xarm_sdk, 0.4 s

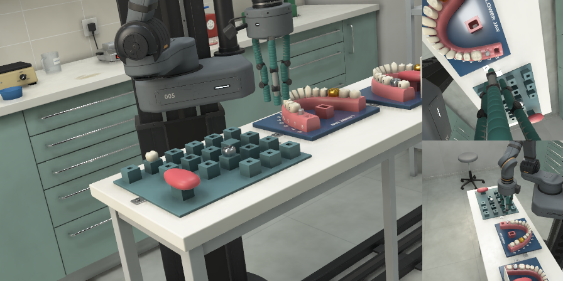R 301 206 68, 0 0 -100, 68 73 0, 32. Base. Camera 1458 -62 390, -94 9 -32, 14 98 -14
arm.set_servo_cartesian([300.7, 205.9, 67.5, -179.7, 0.1, 137.3])
arm.set_gripper_position(214)
base.move(0.0, 0.0, 0.0)

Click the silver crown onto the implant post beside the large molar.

arm.set_servo_cartesian([342.0, 161.8, 67.5, -180.0, 0.3, 120.9])
